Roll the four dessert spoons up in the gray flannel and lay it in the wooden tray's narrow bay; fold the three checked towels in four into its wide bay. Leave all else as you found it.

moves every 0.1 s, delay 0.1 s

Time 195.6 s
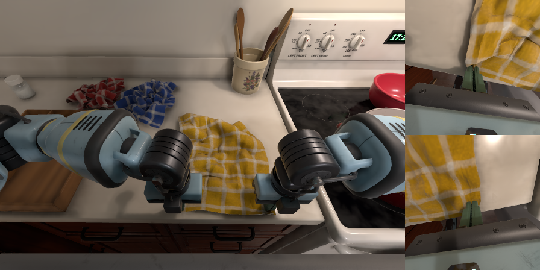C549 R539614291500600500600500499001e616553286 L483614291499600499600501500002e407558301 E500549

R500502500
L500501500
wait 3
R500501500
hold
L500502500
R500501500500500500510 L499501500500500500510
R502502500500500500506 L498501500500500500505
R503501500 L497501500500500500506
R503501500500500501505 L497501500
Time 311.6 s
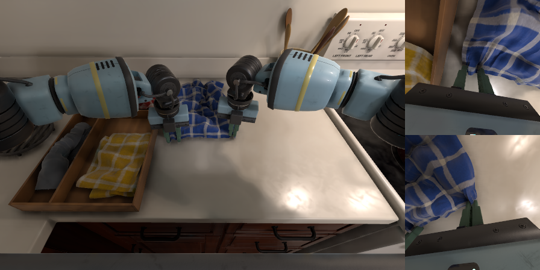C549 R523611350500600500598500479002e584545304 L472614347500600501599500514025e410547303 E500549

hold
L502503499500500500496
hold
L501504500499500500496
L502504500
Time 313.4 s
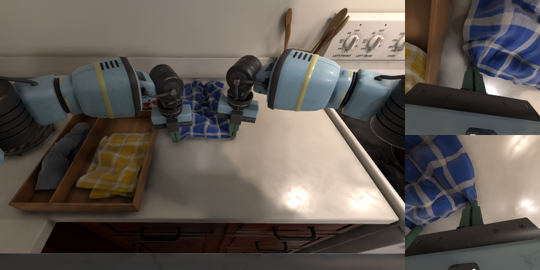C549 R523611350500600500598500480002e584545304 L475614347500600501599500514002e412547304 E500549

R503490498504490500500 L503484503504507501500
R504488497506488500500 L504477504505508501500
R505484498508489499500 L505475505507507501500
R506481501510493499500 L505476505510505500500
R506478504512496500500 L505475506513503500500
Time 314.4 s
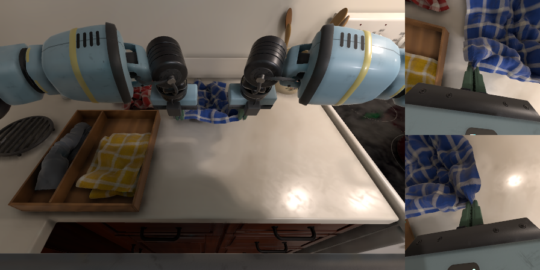C549 R529589353500592538600500500002e598532297 L480589353500593538600500500002e410532302 E500549

R506473507515500500500 L506472508515500500500
R506471508515500500500 L505471509515500500500
R505469510514500500500 L505471510514500500500
R504469511514500500500 L504470511514500500500
R504468513515500500500 L503468512514500500500
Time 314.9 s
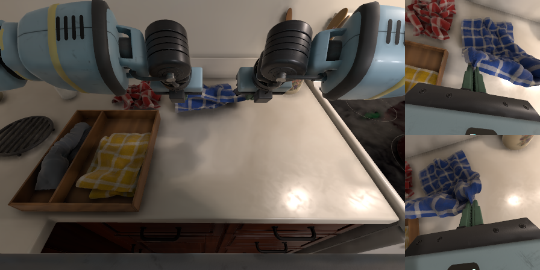C549 R532573358500578562600500500002e603526293 L483573357500578562600500500002e410524301 E500549

R503468513514500500500 L503467513514500500500
R502466514514500500500 L503466514514500500500e503483496
R502465515514500500500 L503465515514500500500e502485496
R502465515514500500500 L502465515514500501500e502489497
R502465515514500500500 L502465515514500500500e502490497
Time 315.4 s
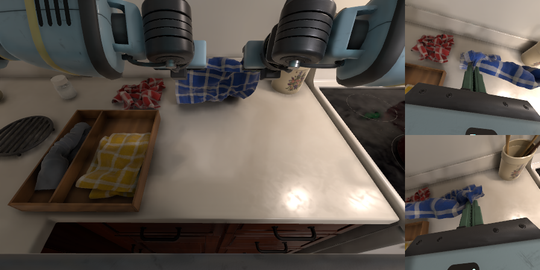C549 R533554365500559581600500500002e605522291 L485554365499559581600500500002e412517299 E500549

R502465515514499500500 L502465515514500500500
R502463515514499500500 L501464515514500500500
R502466514513500500500 L502466514514500500500
R501466514513500500500 L502465513514501500500
R501472511511500500500 L501472511511501500500
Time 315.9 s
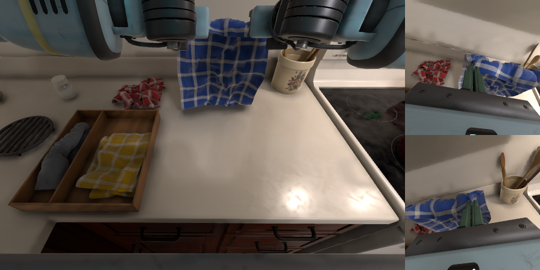C549 R534534373500536593600500500002e605519290 L486534373499536593600500501002e413512298 E500549

R500480507508500500500e498494499 L501481508508500500500
R500490504505500500500 L501490504
hold
L500500500
R500500500
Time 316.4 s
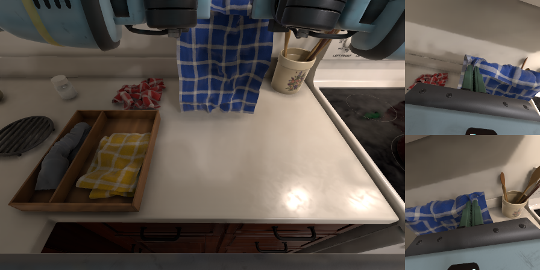C549 R534527376500526597600500500002e604518290 L486527376499527596600500500002e414511298 E500549

hold
hold
hold
hold
hold
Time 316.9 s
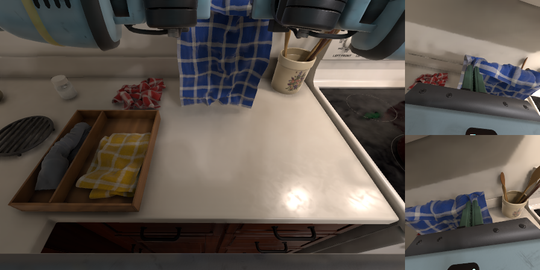C549 R535527376500526597600500500002e604518290 L486527376499527596600500500002e414511298 E500549

hold
hold
hold
hold
R500507497497500500500 L500507497498500500500
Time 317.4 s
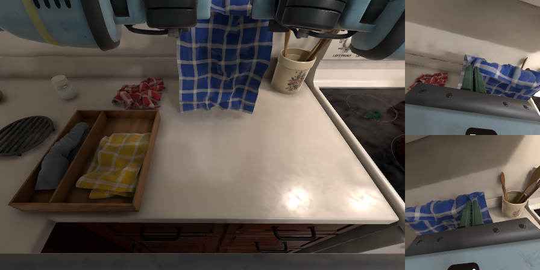C549 R535527376500526597600500500002e604518290 L486527376499527596600500500002e414511298 E500549

R500514494495500500500 L500514494495500500500
R500520488492500500500 L500519488492500500500
R500523482490500500500 L500523482490500500500
R500524479489499500500 L500524479489500501500
R500524478489499500500 L500524478489500501500
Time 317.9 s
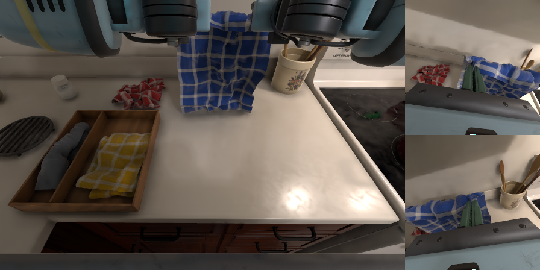C549 R535536370500538592600500500002e606519289 L486537370499539592600500500002e413513298 E500549

R500524477489500500500 L500524477489500500500
R501524478489500500500 L499524478489500500500
R500524478489500500500 L499524478489500500500
R500523478489500500500 L500524478489500500500
R500523478488500499500 L500523478489500500500
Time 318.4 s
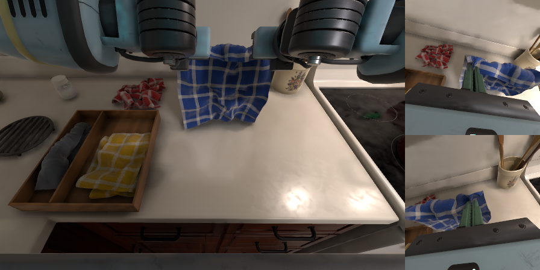C549 R535550357499557582600501500002e609521288 L486550357499557582600501500002e411515298 E500549

R500524477488500499500 L500523478489500500500
R500524477489500500500 L500524478489500500500
R500523478489500500500e502501499 L500524477489500500500
R500523478489500500500 L500523477488500501500
R500522477489500500500 L500522477489500501500
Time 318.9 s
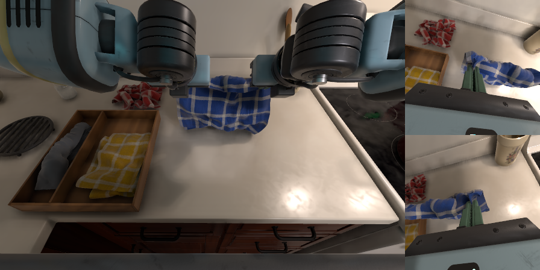C549 R535563345500573568600500500002e610522288 L486563344500573568600500500002e410519299 E500549

R500523477489500500500 L501523477489500500500
R500523477489500500500 L500523477489500500500e500507502
R500523477489500500500 L499523477489500500500e499505501
R500523477489499500500 L500523477489500500500e499508502
R500523476489499500500 L500523477489500500500
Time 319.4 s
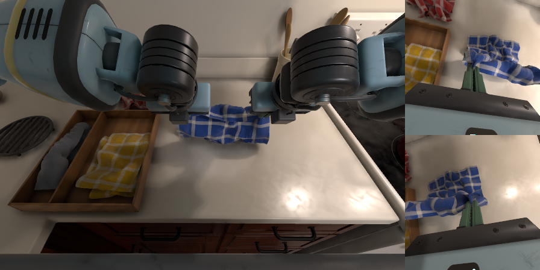C549 R535574333500585553600500500002e610525288 L486574333499585553600501500002e410522300 E500549

R500523477489500500500 L500523477489500500500
R500521477489500500500 L500522477489500500500
R500522476489500500500 L500522476489500500500
R501522477490500500500 L500522476490500500500
R501522477491500500500 L500521477491500500500
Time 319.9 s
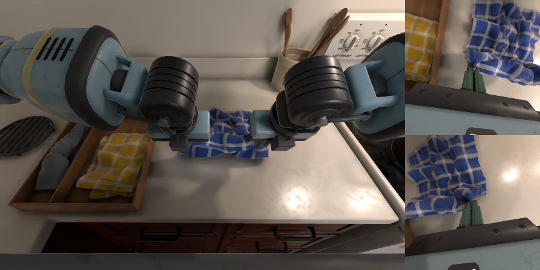C549 R535588319500594533600500500002e611531289 L486588318500595533600500500002e410530302 E500549

R500521477491500500500 L500521477491500500500
R500521477491500500500e500507501 L500522477491500500500
R500521477492499500500 L500521477491500500500
R500522476492499500500 L500521477491500500500
R500522477491500500500 L500521477492501500500
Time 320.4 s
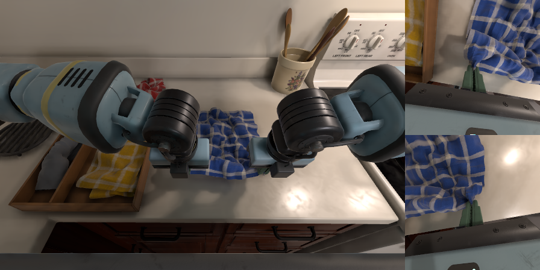C549 R535601306500599517600500500002e611537290 L486600306500599516600500500002e411539303 E500549

R500521477491500500500 L500521476492501500500
R500521477491500500500 L500521476491500500500
R500520478492500500500 L500521478492500500500
R500516484495500500500 L500517484495500500500
R500513490497500500500 L500512490497500500500
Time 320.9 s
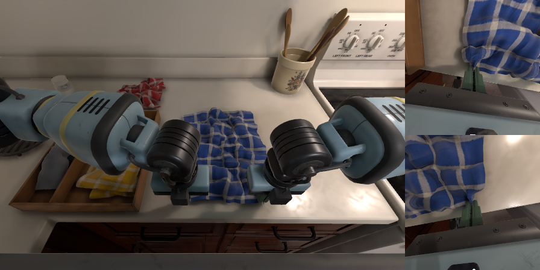C549 R535612293500600501600500500002e611544290 L486612293500600501600500500002e411547304 E500549

R500507495 L500507496
hold
R500501500
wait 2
L500501500
R500501500500500500510 L499501500500500500510
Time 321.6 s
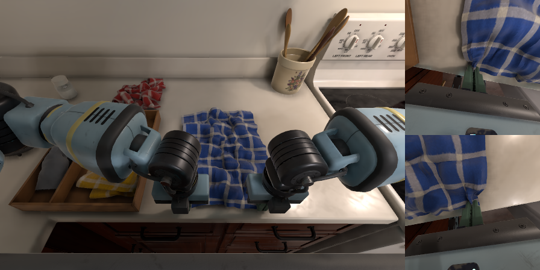C549 R535614292500600499600500500002e611545290 L486614291500600499600500500002e412549304 E500549

R502501500500500500506 L498501500500500500506
R504500500 L496501501500500500503
R505501501500500500506 L496501501
R504501501500500500512 L496501500500500500507
R504501500 L495501500
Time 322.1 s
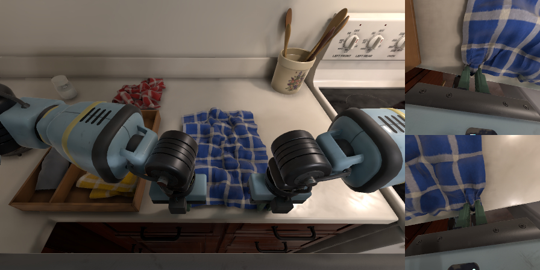C549 R537614292499600500600501500018e613545289 L485614291500600499600500500019e410549303 E500549

R504501500500500499507 L495501501500500501506
R505500500 L495501501
R505501500500500500506 L495501500500500500506
R504501501 L495501500
R504501500500500500506 L496501500500500500506
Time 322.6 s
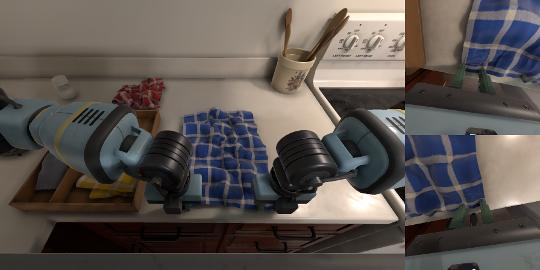C549 R539614292500600500600500500031e615545287 L482614291500600499600500500031e407548302 E500549

R505501500 L495501501
R505501500500500500507 L495502501500500501507
R504501501 L495501501
R504501501 L496501500
L497501500
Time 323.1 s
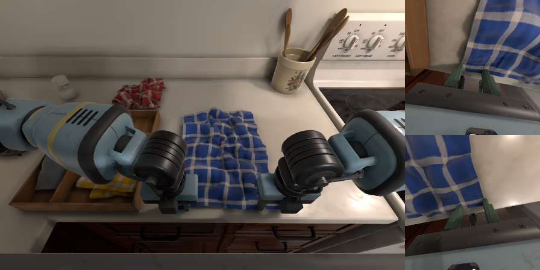C549 R541614292500600500600500500044e617545285 L480614291500600499600500500044e405548302 E500549

hold
L499502501500500500500
hold
hold
R501492501500502499500 L499492502500497501500
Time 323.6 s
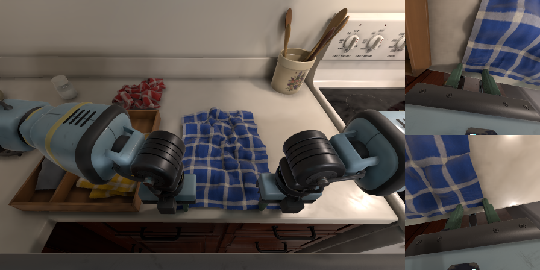C549 R541614292500600500600500500044e617545285 L480614291500600499600500500044e405548301 E500549

R502482502500504499500 L498483503500494501500
R502477507500509500500 L497478507501490500500
R503478511500513500500 L496478510500486500500
R504484515500515500500 L495484515500484500500
R505492518500517500500 L494492518500483500500
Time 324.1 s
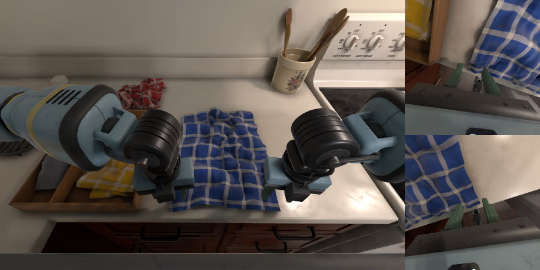C549 R543604296500600500598500481044e619540284 L478604296500600500598500521044e402543300 E500549

R506495520500518499500 L493495520500482500500
R505495520500518500497 L494495520500482500500
R505495520500518500497 L494495519500482500500
R506495519500518500500e500495500 L494495519500482500500
R505495520500518500500e499494501 L494495520500482500500e497494498
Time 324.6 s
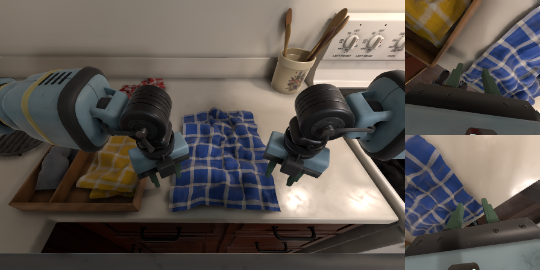C549 R546601307500600499586499448041e619538283 L474601307500600499585500553044e398542299 E500549

R505495520500518500500 L494495519500482500497
R505495519501518500500 L494495519501483500500
R506496519500518500500 L494496519500482500500
R505495520500517500500 L494495520500482500500
R505495520500518500500 L494495520500482500500
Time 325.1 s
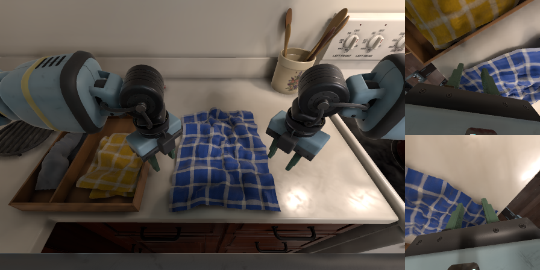C549 R549598318500600499563499422041e618538284 L471599318500600499561500579041e397540298 E500549

R505495519500518500500 L494495519500482500500
R506495519500517499500 L494495519501482500500
R506495520501518499500 L494495519501482501500
R505495520501518500500 L494495519500482501500
R505495520500518500500e495495504 L495495519500483500500
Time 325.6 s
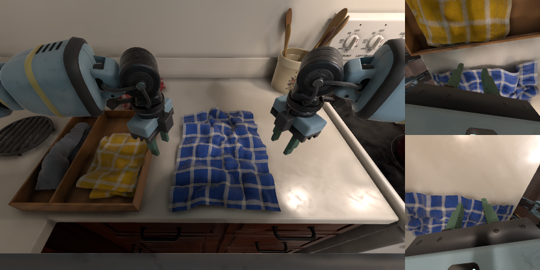C549 R552596329500600499532499405041e616537286 L467596328500600499530501595041e397539298 E500549

R505495519500517500500 L495495518500483500500
R504496515500514500500 L495496515500486500500
R503497511500510500500 L497497511500490500500
R502499506501505500500 L499499505
L500500501501499500500
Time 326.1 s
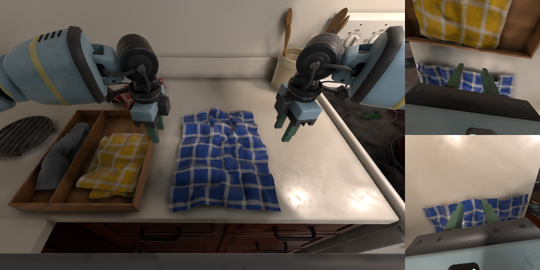C549 R554594336500600499509499400041e614535287 L465594335500600499508501600041e398538298 E500549

L500500500
hold
L500500501
R498502500 L503502505
R495504499500501500500 L508504510500499500505
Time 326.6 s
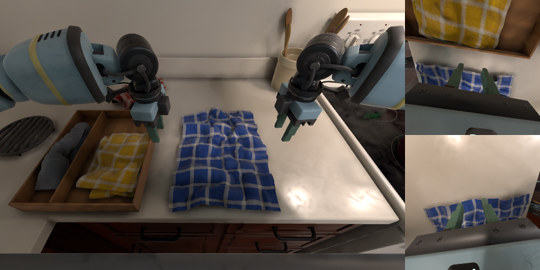C549 R554594336500600500510500400041e614536288 L466594336500600500508500600041e399538299 E500549

R492507499499502500500 L512506516500498500500
R491508500500502500500 L515508521500498500505
R490509500500502500500 L517509524500498500500
R490509499500502500500 L517508524500498500504
R490509499500502500500 L517508523500498500500
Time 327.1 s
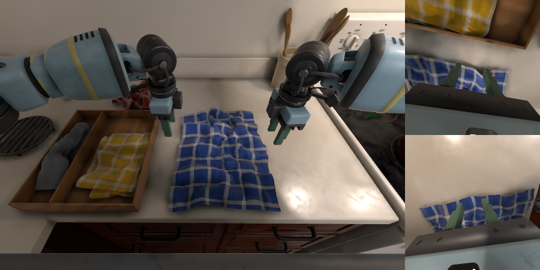C549 R549598336500600499506499400041e611537289 L473598346500600499505501600055e408540303 E500549

R490509499500503500500 L516509523501498500505
R490509499500503500500 L516508523501497500500
R490509499500502500500 L516507522
R492507500 L514506518500498499500
R495505500500501500500 L509505513
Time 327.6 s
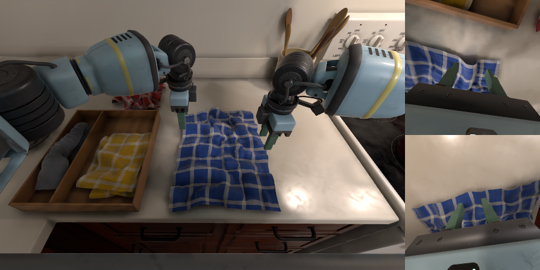C549 R544603335500600499502499400041e607540293 L482602359500600499500501600060e427544307 E500549

R497502500 L504503507
hold
R500500500
hold
hold
L501503500
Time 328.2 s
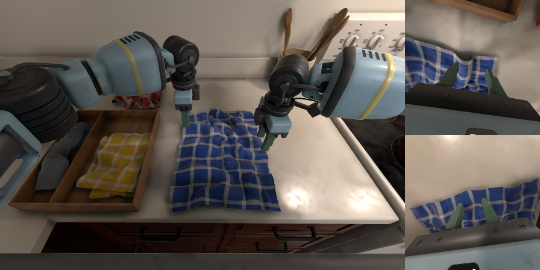C549 R543604335500600499501499400041e607540293 L483603361501600499499501600060e429544307 E500549

L501507500
L501513500
L500516501
L500518500
L501517500
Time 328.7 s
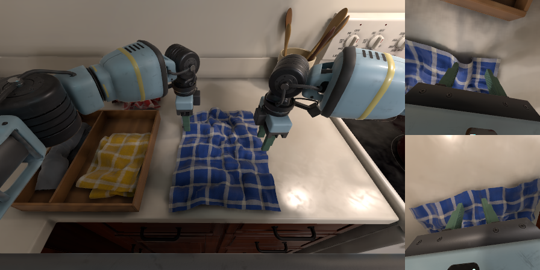C549 R543604335500600499501499400041e607540293 L484610361501600499499501600060e430548307 E500549

L501513500
L500509500
L500505500
hold
L500501500500500500503
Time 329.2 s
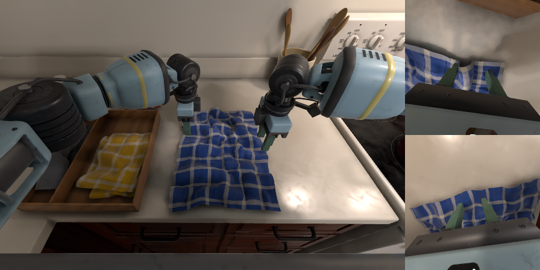C549 R543604336500600499501499400041e607540293 L484614362501600500499500600060e431550307 E500549

hold
hold
L500501500500500500497
hold
hold
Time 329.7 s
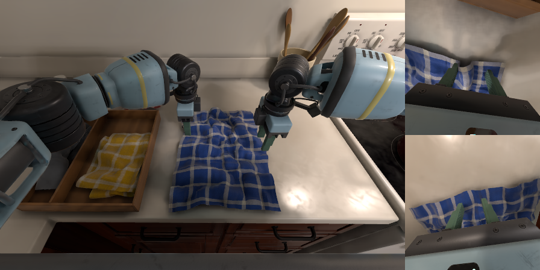C549 R543604336500600499501499400041e607540293 L484614361500600500499500600060e431550307 E500549

hold
hold
L500502500
L500502500500500500503
hold
hold
L500502500500500500497
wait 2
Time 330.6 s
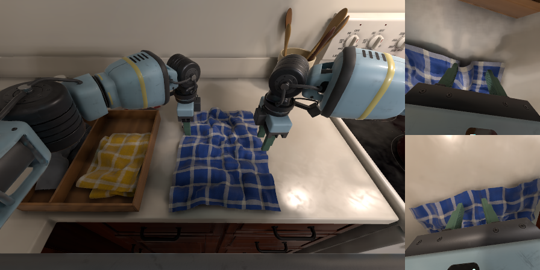C549 R543604336500600499501499400041e607540293 L484615362500600500499500600060e431550307 E500549

hold
L500502500499500500500
hold
L500503500499500500503
hold
L500503500499500500497
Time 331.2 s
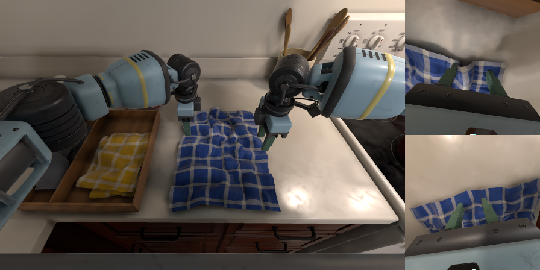C549 R543604336500600499501499400041e607540293 L484614362500600499499501600063e431550307 E500549

hold
hold
L500503499
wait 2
L500503500499500500508
L500503501
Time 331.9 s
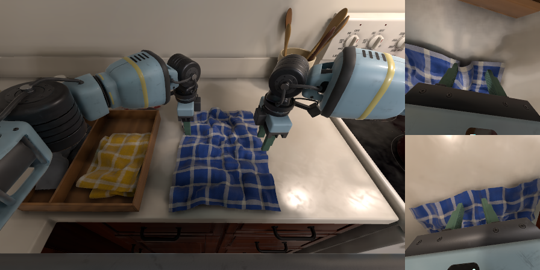C549 R543604336500600499501499400041e607540293 L484614362500600499499501600067e432550307 E500549

L499503503499500500507
L499502503
L499503503499500500507
L498503504
L498503504499500500506
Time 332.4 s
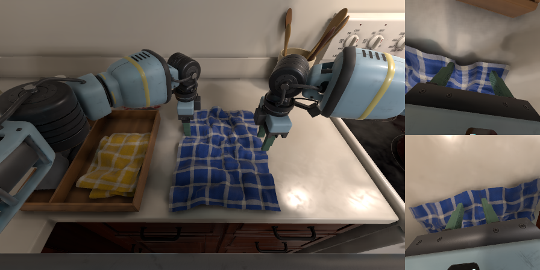C549 R543604336500600499501499400041e607540293 L484614364500600499499501600080e433550307 E500549

L499503504
L499503504499500500506
L499503503
L499503502
L499503501
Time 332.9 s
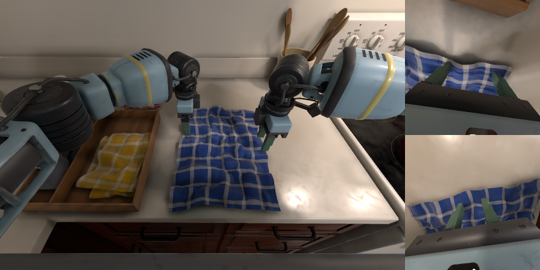C549 R543604336500600499501499400041e607540293 L483614365500600500499500600092e435550307 E500549

hold
hold
L499496500499500500497
L499489498499500499493
L500482493500500499500
L500482487500500500487
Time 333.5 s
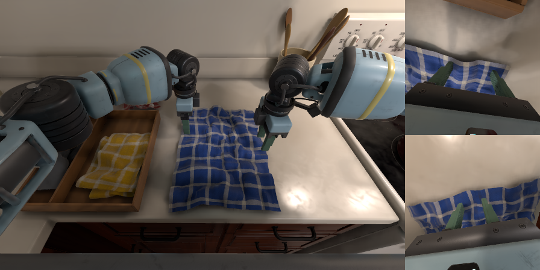C549 R543604335500600499501499400041e607540293 L483612365500600499499501600085e434549307 E500549

L500488479
L501495472500500500488
L501498469
L501498469500500500487
L501498469
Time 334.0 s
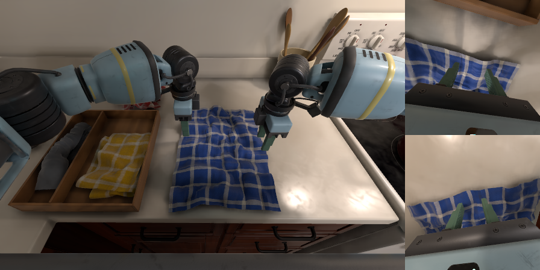C549 R543604335500600499501499400041e607540293 L483606353501600500499500600060e423546306 E500549

L501498469499500500494
L500499475
L500499483
L500500491
hold
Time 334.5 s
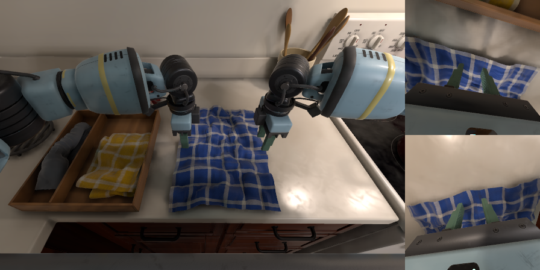C549 R543604336500600499501499400041e607540293 L484605338501600500499500600040e415545305 E500549

L500500500
hold
hold
R499504500 L500503500
R499508500 L501507500
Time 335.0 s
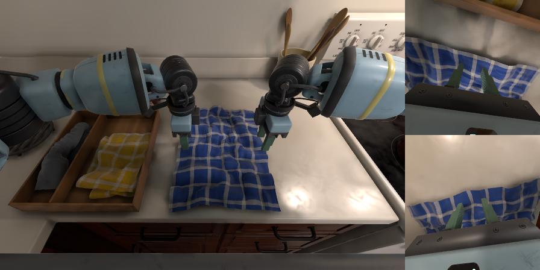C549 R543604336500600499501499400041e607540293 L484606338501600500499501600040e415545305 E500549

R499512500 L500511500
R499514501 L500513500
R498516501 L500515500
R498516500 L500514500
R498513500e498503501 L500511500
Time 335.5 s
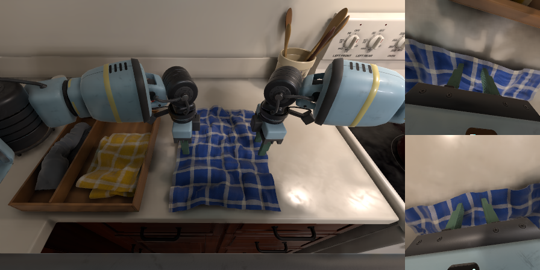C549 R542611336500600499501499400041e606543294 L484612338501600499499501600040e415548305 E500549

R499508500e498500501 L500508500
R499504500500500500497
R500502500500500500496 L500502500
hold
R500501500500500500503
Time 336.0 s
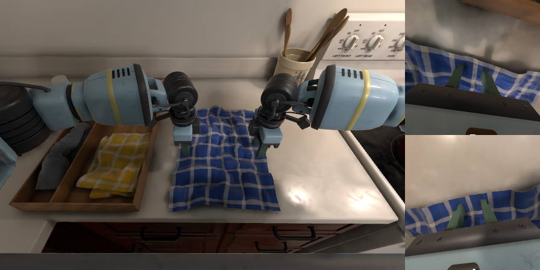C549 R542615336500600499501499400037e605544295 L484615338501600500499500600040e416550305 E500549

hold
hold
hold
L500503500
R500502500
hold
hold
R500503500
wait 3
R501503500500500500500 L500504500500500500500
hold
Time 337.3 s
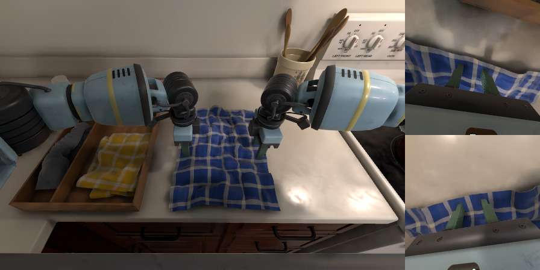C549 R542615336500600500501500400040e605544295 L484615338500600500499500600040e416550305 E500549

L500503500500500500500
hold
R500502500500500500500
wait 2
R501502501500500500496 L500503500500500500496
R501503501 L500503501
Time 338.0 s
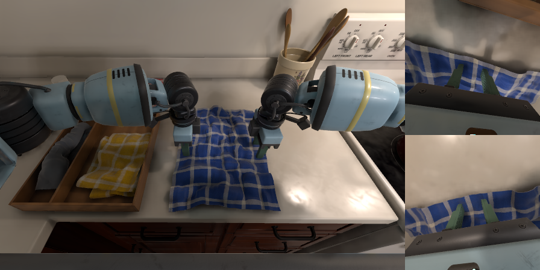C549 R542615336500600501501501400040e605544295 L484615338500600501499499600040e416550305 E500549

R501503501500501501496 L500503501500500500496
R501503502 L500503502
R501503502500500500496 L500503502500500500496
R500503502 L499503502
R500503502500500500495 L499504502500500500496
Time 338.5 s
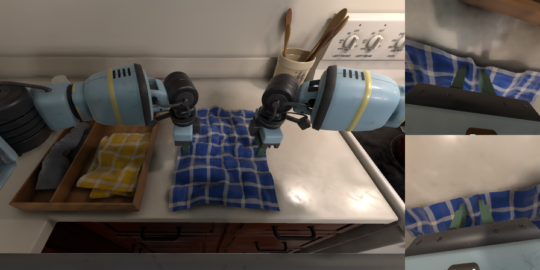C549 R542615336500600501501501400029e605545295 L484615339500600501499499600029e416550305 E500549

R501503503
R501503503500500500496 L500503502500500500496
L499504503
R500503502500500500496 L499504502500500500495
L499503502
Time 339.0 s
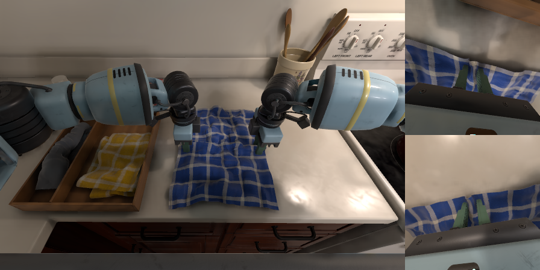C549 R542615337500600501501501400016e605545295 L484615340500600501499499600016e416550305 E500549

R501503502500500500496 L499503502500500500496
R501503503 L499504502
R501503503500500500497 L499504502500500500497
L499503502
R501503502499500500497 L499503502499500500497
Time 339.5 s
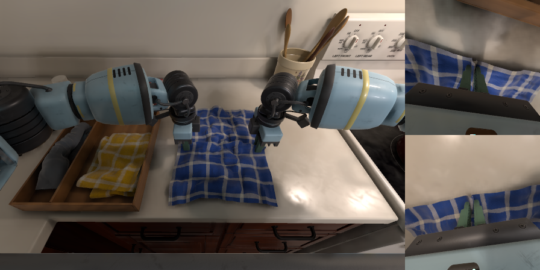C549 R542615338500600501501501400008e605545295 L484615340501600501499499600008e416550305 E500549

R501503503 L499504503
hold
R500503502 L500503502
hold
R501504502
